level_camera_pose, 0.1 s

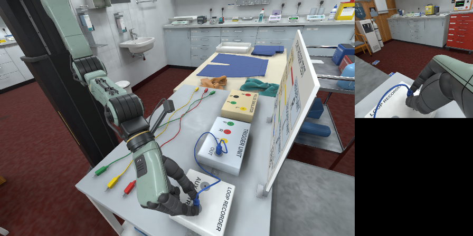R 4 364 176, 64 76 -9, -14 0 -99, 2, tips 19 42 149, 21 73 151, 8 54 76, -14 52 67. Base. Camera 433, -5 59 80, 100 8 0
R501591294564576491486500401002t500500500i500500500m500500500r500500500 B500500500

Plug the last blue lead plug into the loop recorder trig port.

R501591294564576491486500401005t501498500i500503499
